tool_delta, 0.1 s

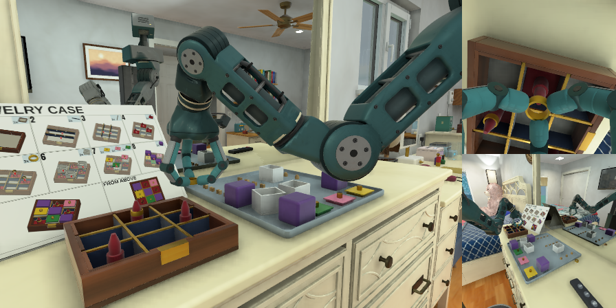R -78 136 491, -5 100 4, 36 6 -93, 19, tips 0 -20 136, 15 9 136, -15 8 136. Base. Camera 238, 0 15 99, 100 2 0

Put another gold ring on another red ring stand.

R447539503498500491485t500501500i497497498m502497499 B500500500
